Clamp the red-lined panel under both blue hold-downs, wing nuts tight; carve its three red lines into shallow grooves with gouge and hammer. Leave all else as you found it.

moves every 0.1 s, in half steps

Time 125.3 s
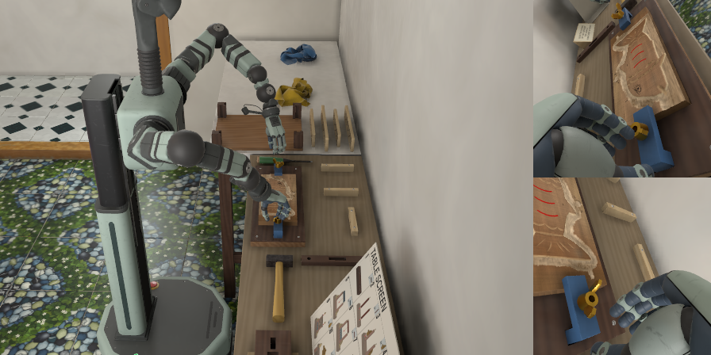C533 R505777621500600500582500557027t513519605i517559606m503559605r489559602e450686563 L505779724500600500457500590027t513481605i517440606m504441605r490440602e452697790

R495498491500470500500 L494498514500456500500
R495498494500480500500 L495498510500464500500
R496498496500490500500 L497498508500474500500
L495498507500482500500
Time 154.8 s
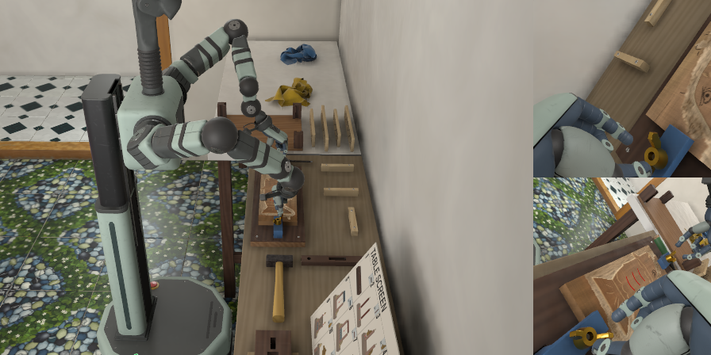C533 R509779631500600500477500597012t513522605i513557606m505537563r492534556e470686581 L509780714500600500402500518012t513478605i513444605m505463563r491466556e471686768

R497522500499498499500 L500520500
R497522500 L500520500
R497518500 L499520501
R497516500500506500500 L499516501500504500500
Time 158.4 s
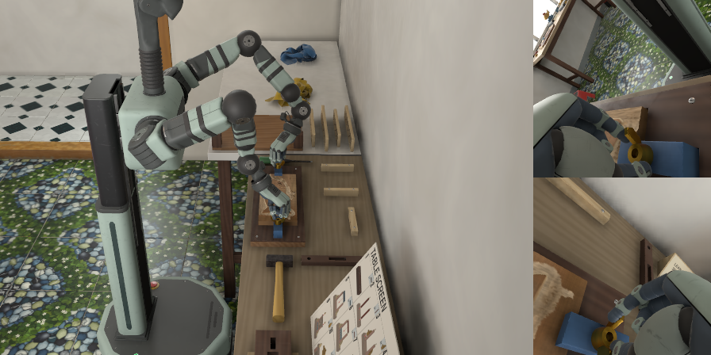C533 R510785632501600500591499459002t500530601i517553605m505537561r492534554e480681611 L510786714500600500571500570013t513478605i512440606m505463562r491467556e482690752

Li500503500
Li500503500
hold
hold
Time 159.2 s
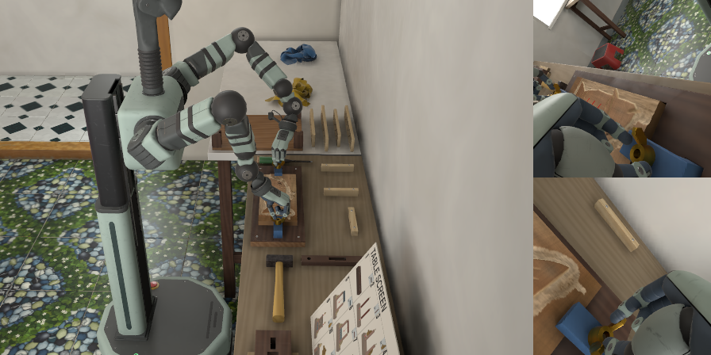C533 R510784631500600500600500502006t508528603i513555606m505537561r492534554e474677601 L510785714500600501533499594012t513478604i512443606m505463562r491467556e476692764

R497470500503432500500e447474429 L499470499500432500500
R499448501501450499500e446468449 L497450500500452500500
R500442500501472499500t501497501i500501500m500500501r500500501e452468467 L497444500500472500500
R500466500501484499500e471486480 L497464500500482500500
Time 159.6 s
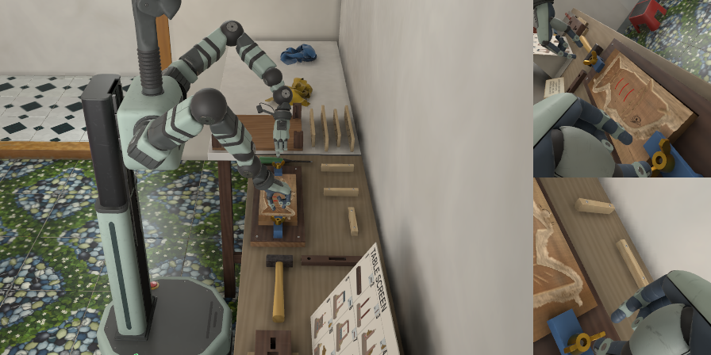C533 R509775631501600501594499534011t513522605i513556606m505537562r492534555e463670589 L510776714500600501501499600012t513478604i512443606m505463562r491467556e467689774

R499494499500486500500t500499500e493504483 L499492499500484500500
R499508499501482501500 L500506500499478501500
R497514497501480501500 L500510500497470500500
R496514496499478501500 L497510500499462499500
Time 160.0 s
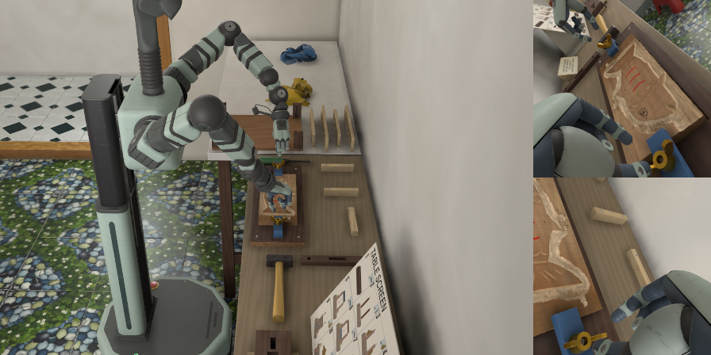C533 R509777631500600501589500546012t513522604i513556606m505537562r492534555e462672585 L510777714500600499482500598012t513478604i512443606m505463562r491467556e464690778

R495510497499478501500 L494510500500458500500
R496508498500484500500 L496510501500462500500
R496506498500490500500 L497508500500470500500
L499506499500478500500
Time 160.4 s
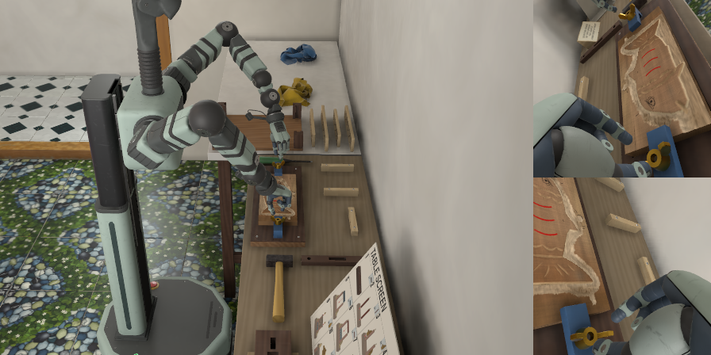C533 R509778631499600500583500556012t513522604i513556606m505537562r492534555e462674582 L510779714500600499457500590012t513478604i512443606m505463562r491467556e462692781

L499504499500486500500
hold
L497498500501498499500
hold
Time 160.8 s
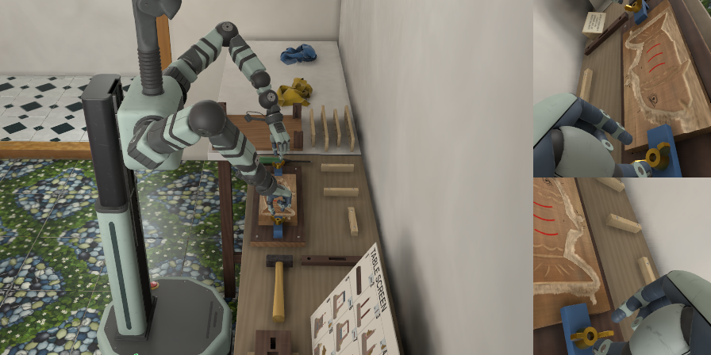C533 R509778631499600500583501556012t513522604i513556606m505537562r492534555e462674582 L510780714500600500453500588012t513478604i512443606m505463562r491467556e462692781

hold
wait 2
L499500499500494500500
L497500500500486500500
L497498500500476500500
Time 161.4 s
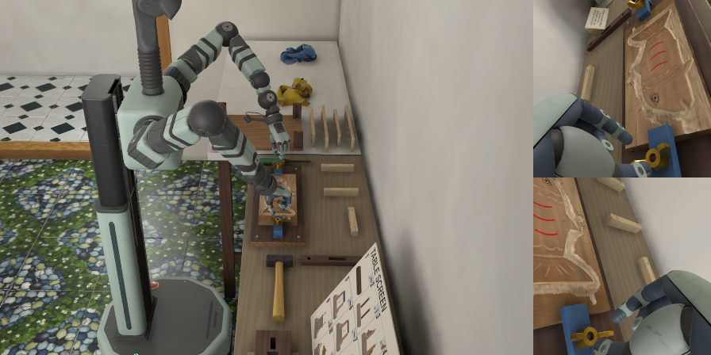C533 R509778631499600500583501556012t513522604i513556606m505537562r492534555e462674582 L510780714500600500449500586012t513478604i512443606m505463562r491467556e462692781

L499498501500468500500
L497498500499458501500
L499500499499450501500
L499500499500444500500e517490480
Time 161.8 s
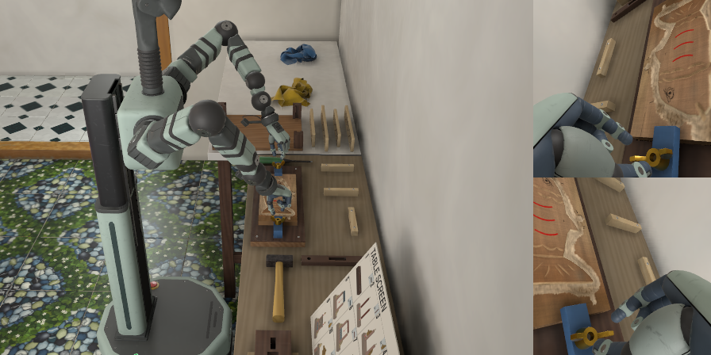C533 R509778631499600500583501556012t513522604i513556606m505537562r492534555e462674582 L510780714500600499425500566012t513478604i512443606m505463562r491467556e462691780

L497500500500440500500
L497500500500438500500
L499498499501440501500
L497498497501440501500
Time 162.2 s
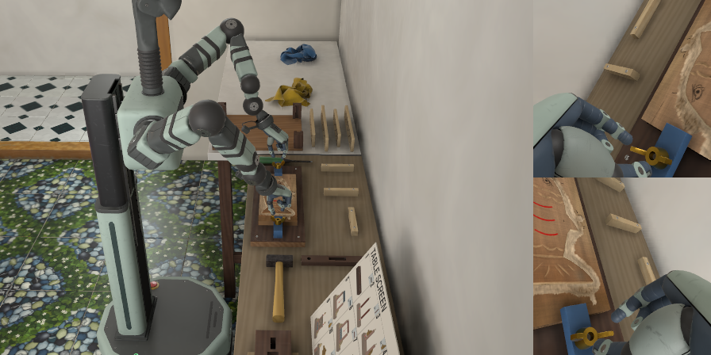C533 R509778631499600500583501556012t513522604i513556606m505537562r492534555e462674582 L510780714500600500404500527012t513478604i512443606m505463562r491467556e469685770

L497500497500438500500
L497500497500438500500e542474393
L497500500499438501500
L497500500499438501500
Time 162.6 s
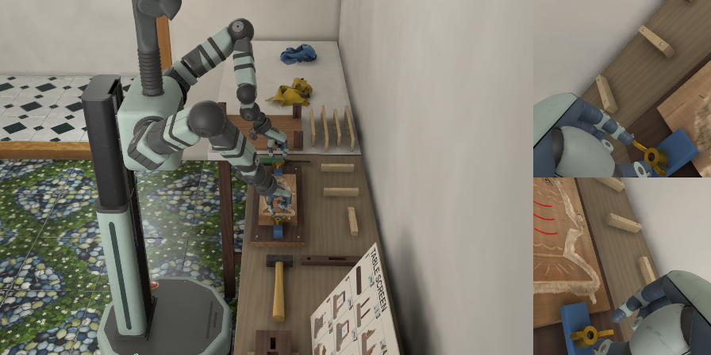C533 R509779630499600500583501556012t513522604i513556606m505537562r492534555e462675582 L510780714500600500402500483012t513478604i512443606m505463562r491467556e477679748

L497500500500438500500
L499500501500438500500
L499500501500438500500
L497500500500438500500e506504441
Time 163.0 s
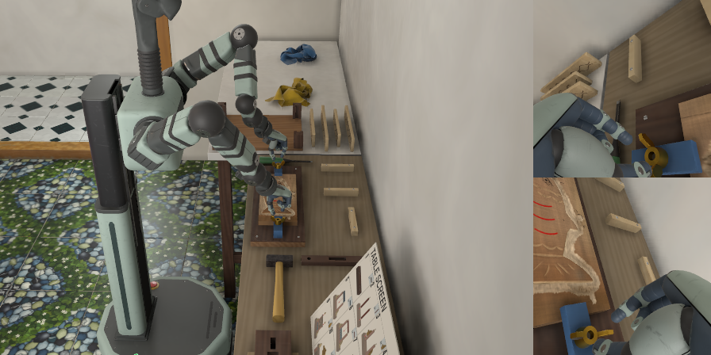C533 R509778630499600500583500556012t513522604i513556606m505537562r492534555e462675582 L510780713500600500420500441012t513478604i512443606m505463562r491467556e480678731

L496500501500440500500e502502442
L497500503500444500500e500502452
L499500501499448501500e497502457
L499500501500456503500
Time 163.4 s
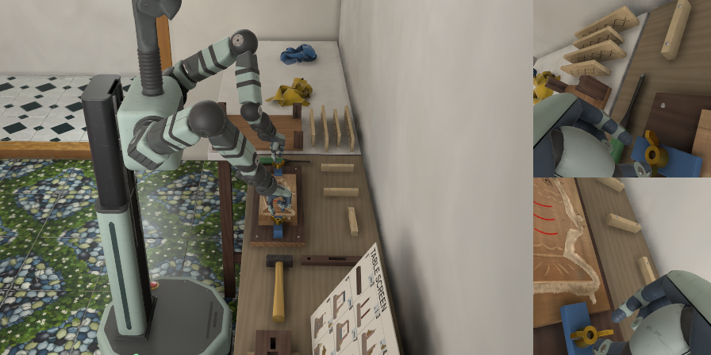C533 R509778630499600500583500556012t513522604i513556606m505537562r492534555e462674582 L510780713500600499452500412012t513478604i512443606m505463562r491467556e480678720

L499498501501466501500
L497500503500476500500
L497500503500484500500
L499500501500492500500
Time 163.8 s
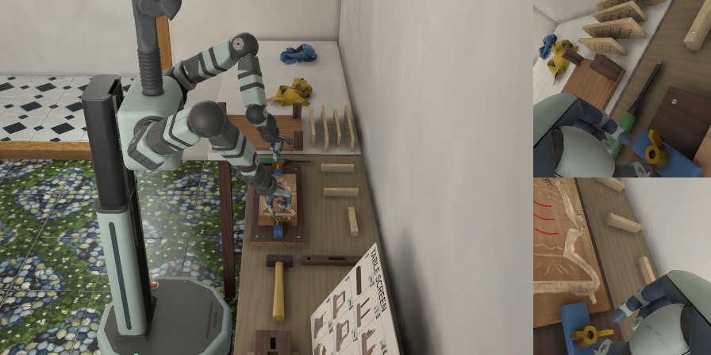C533 R509778630499600500583500556012t513522604i513556606m505537562r492534555e462674582 L510780713500600500470500405012t513478604i512443606m505463562r491467556e481680717

hold
hold
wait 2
L498498504
hold
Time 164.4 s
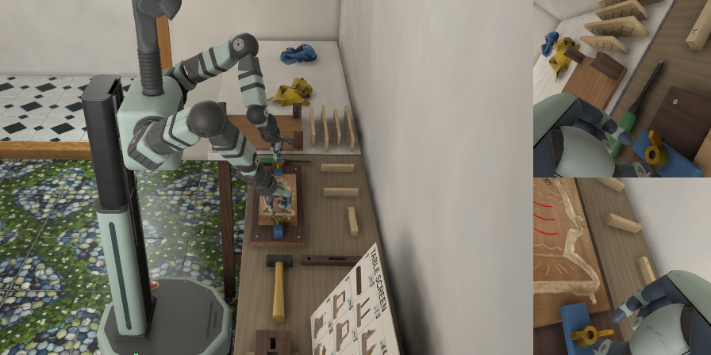C533 R509778630499600500583500556012t513522604i513556606m505537562r492534555e462674582 L510780713500600500471500404012t513478604i512443606m505463562r491467556e481680717

hold
hold
R499502501500494500500 L500506503
R499508501499488499500 L503514503500498500500
R497516503499484499500 L501520501
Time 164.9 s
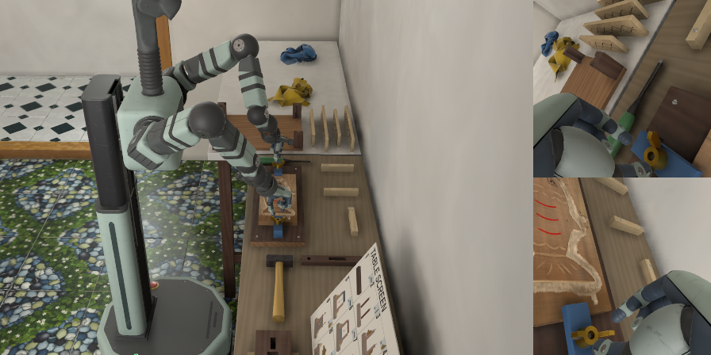C533 R509779630500600500581500559012t513522604i513556606m505537562r492534555e462675581 L510781714500600500472500404012t513478604i512443606m505463562r491467556e481681717

R497520503499484499500 L499522501
R497522500500490500500 L499518501
R496524501500498500500 L499514501499506499500
R497514503500508500500 L499508501499538499500
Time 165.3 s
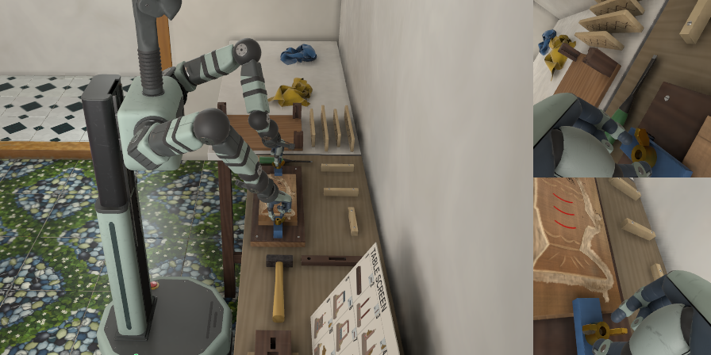C533 R509784630500600500576500565012t513522604i513556606m505537562r492534555e465679581 L510786714500600500470500404012t513478604i512443606m505463562r491467556e483684716

R497504503501514499500 L497502503499574499500
R497498503500516500500 L497498503499590499500
R499498501499516499500 L497496503499594499500
R500498503499516499500 L499498501499594499500
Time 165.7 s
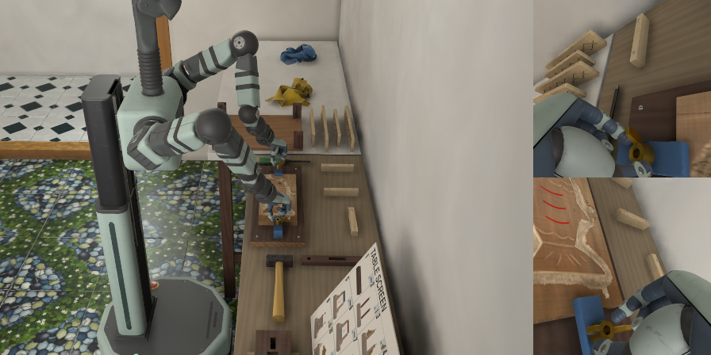C533 R509785630500600500583500556012t513522604i513556606m505537562r492534555e466679582 L510786714500600500420500440012t514478605i512443606m505463562r491467556e480678722

R497498503500518500500 L499498501500592497500
R499498501500516500500 L499498501500586497500t498500500e483484593
R499498501500514500500 L497498503499578499500i501501499e474478576
R497498500500514500500 L499498501499576499500e472480562
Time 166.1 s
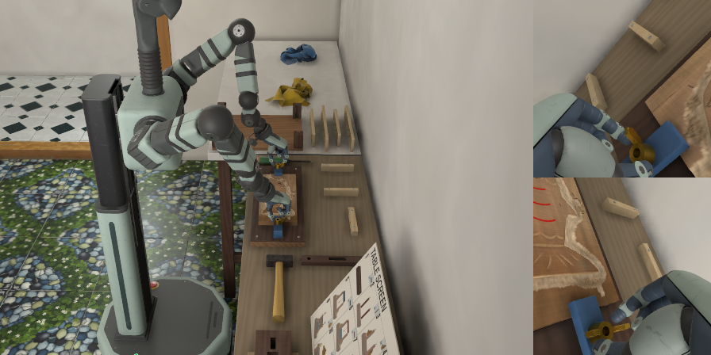C533 R509785631500600500589500546012t513522604i513556606m505537562r492534555e467678584 L510786714500600500400500499012t514478605i512443606m505463562r491467556e477674740

R497498500500514500500 L500496500500576497500t497500500e477492561
R499498501500514500500 L501496501500578497500
R500498503500514500500 L501498501500584500500
R499500501500516500500 L500498503500592500500
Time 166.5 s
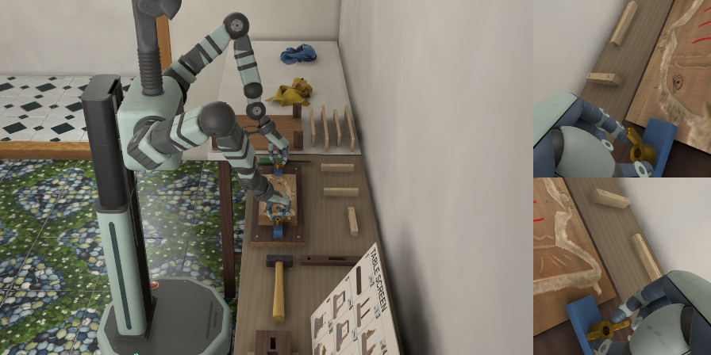C533 R509785631500600500593500536012t513522604i513556606m505537562r492534555e468677587 L510786714500600500416500554013t514479605i513443605m505463562r491467556e472675754

R497500500499516499500 L499496501499596499500t497499499i500502500
R497500500499516499500 L500498500499596499500t495499499
R497500500500518500500 L500498500500596500500
R497498500500520500500 L499498501501592499500t493499499
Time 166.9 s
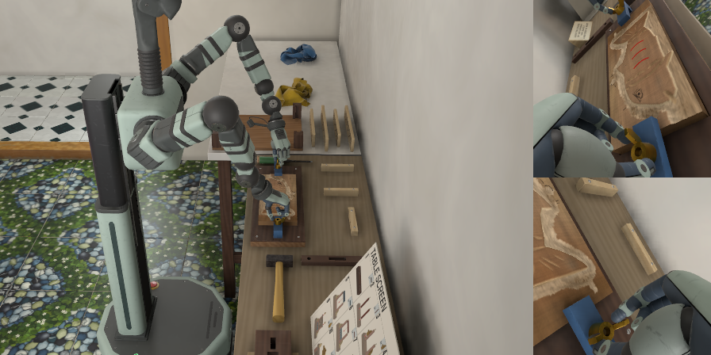C533 R509785631501600500597500524012t512522604i513556606m505537562r492534555e470676592 L510786714500600500470500595013t517478604i512442605m505463562r491467556e473679758

R497498500500528500500 L497498500501576499500t491499499
R500498500500538500500 L496498501500558500500t489500499i501505499
R499498501500540500500 L494498500500544500500t486500499
R497498500500536500500t503501500 L493498501500538500500
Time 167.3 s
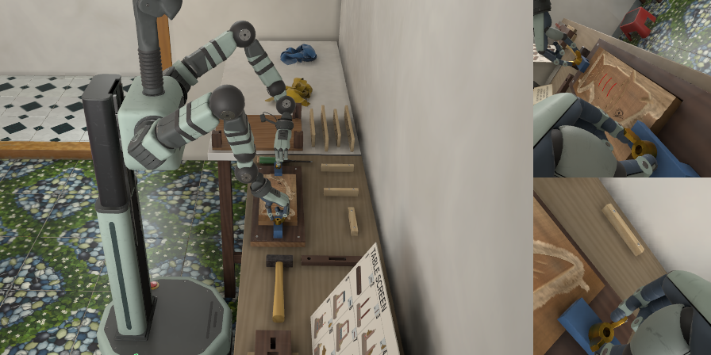C533 R509785631500600500600500499013t508521604i514556606m505537562r492534555e473673605 L511786714501600499514501599012t520477604i512441606m505463562r491467556e478682753

R496498498500532500500t505502500i498501499 L493498501501534501500t484501499i502507499
R497498497500530500500t508502501 L493498501501532501500t483501499
R497498497499530499500t511502501 L493498501503530500500t481501499i502508499
R496498496497526500500t514502501i497500500 L493498501501528499500t480501499i502509499
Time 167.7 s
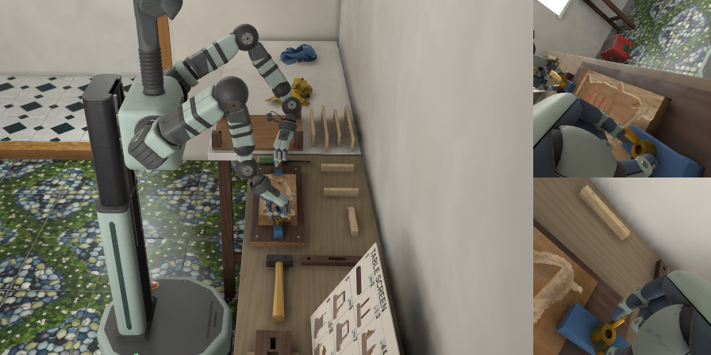C533 R509785631500600501598500479013t503521604i515557605m505537562r492534555e475673616 L511786714500600500535500594012t520477604i512440606m505463562r491467556e480683749

R496498496497518500500t517503501i496500500 L493498501500518500500t478501499
Ri495500500 L493498501501510501500t477501498i502510498
R496498493t521503501 Lt476501498
R496498493500504500500t523503500 Lt474501497i503511498
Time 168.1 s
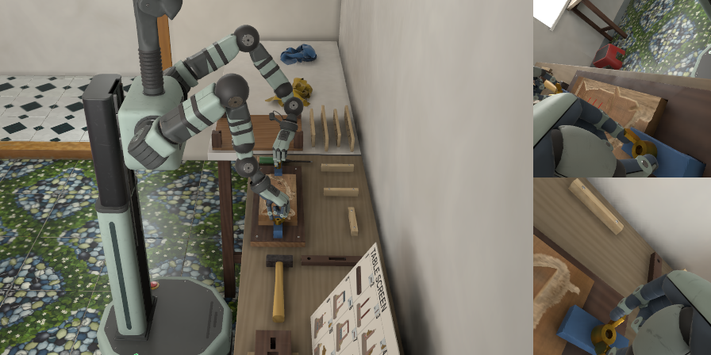C533 R509785632500600500596500473013t502521604i515556606m505537562r492534555e475673619 L511786714501600499540500592012t520477605i512441606m505463562r491467556e480684747

Rt524504500i494500500
Rt526504499i494500499 Lt473501496i503511497
Rt528505499 Li503512497
Rt528505498i494500499 Lt473501496
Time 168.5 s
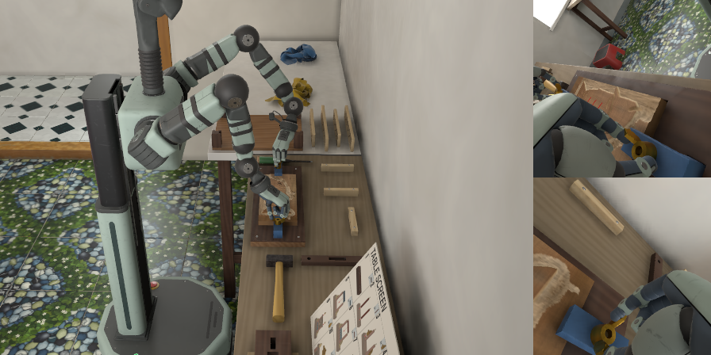C533 R509785631501600501597500474013t504521604i514556606m505537562r492534555e475673618 L511786714500600500540500592013t519478605i512441605m505463562r491467556e480684748

Rt527505498 Lt473501496i503512497
R496498496499502501500t527506498 L494498502500500500500t473501496
R496498496499476501500t527506498e492492485 L494498502500474500500t471501495i503513497
R496498496499446501500i493500499e484482466 L496496504501446501500
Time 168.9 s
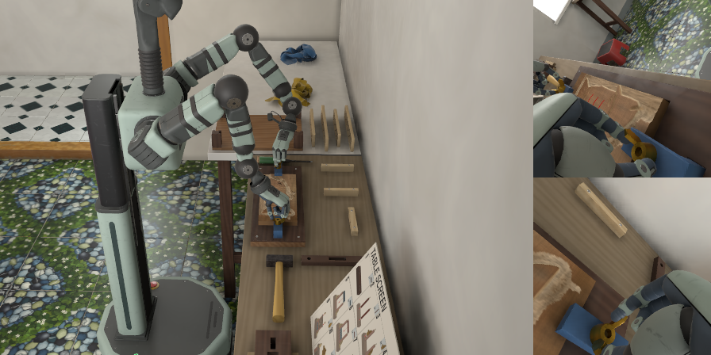C533 R509785631500600501598500483013t508521604i513557606m505537562r492534555e474672616 L510786714500600499531501595013t516479604i512442605m505463562r491467556e479683749

R496494496500432500500t526507497e477482453 L497492503503432500500t475500496
R497482497500426500500e474486438 L501480501501426499500
R501464501501432499500e466484431 L504464502501430499500i503512497
R502442506501454499500t512505497 L504444502500452500500t487496496
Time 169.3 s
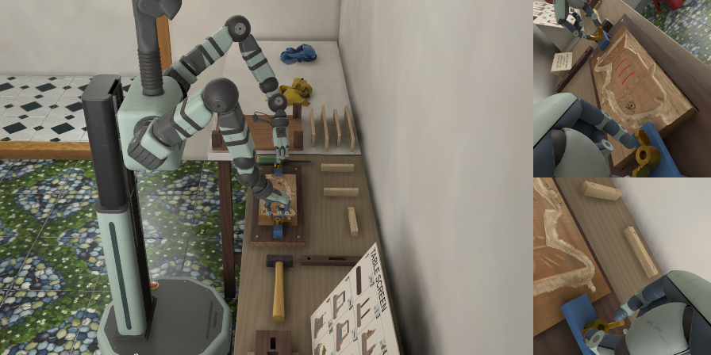C533 R509782630500600500594500535010t529525603i512558606m505537562r492534555e468668602 L510782714501600500479500598010t494481602i515452603m505463562r491467556e472677757

R499440501499474499500t496500500i498498499 L499442501500474500500t509498502i499495502
R496454501t484496503i500499500 L499456501500490500500t519499504i498490503
R497476500t483495503 L497476500t518499503i498491502
R501490499t488497501 L499490499t511499501
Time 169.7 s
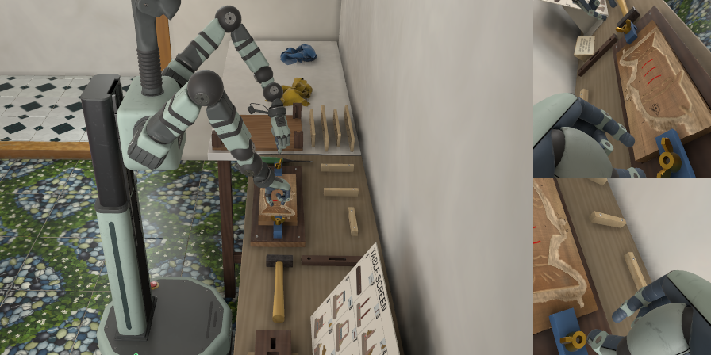C533 R508772631500600499589500546011t519523604i512557605m505537562r492534555e461662600 L510773714500600500468500595011t508479604i513446605m505463562r491467556e466670758

Li499498500
hold
hold
Li500499500
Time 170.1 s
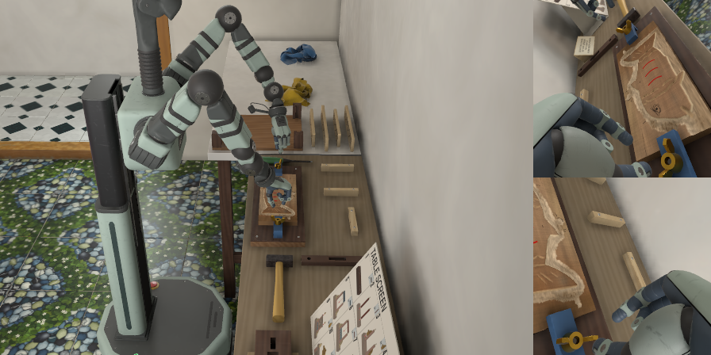C533 R509772631500600500589500546012t513522604i512557606m505537562r492534555e460662600 L510773714500600500468500595012t512478604i513444605m505463562r491467556e466670757

R497500500
L499498499
hold
L497498497
